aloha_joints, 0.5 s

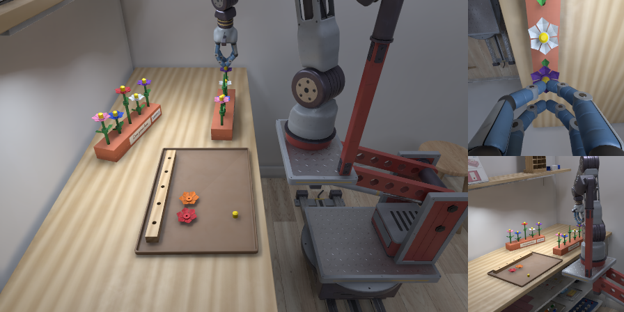R joints 46 11 121 -11 42 -36, 592 -350 180, -1 -17 -99, 100 -5 0, 0, tips 18 -6 146, 18 8 148, -18 6 147, -18 -6 147. Torso joints 358. Base. Camera 576 927 658, -1 -80 -60, -100 1 1
[0.805, 0.187, 2.111, -0.188, 0.735, -0.621, 0.00, 0.018, -0.006, 0.146, 0.018, 0.008, 0.148, -0.018, 0.006, 0.147, -0.018, -0.006, 0.147, 0.358, 0.000, 0.000, 0.000]

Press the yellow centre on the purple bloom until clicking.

[0.804, 0.206, 2.127, -0.201, 0.702, -0.606, 0.00, 0.018, -0.001, 0.144, 0.018, -0.003, 0.143, -0.018, -0.005, 0.143, -0.018, 0.005, 0.143, 0.357, 0.000, 0.000, 0.000]
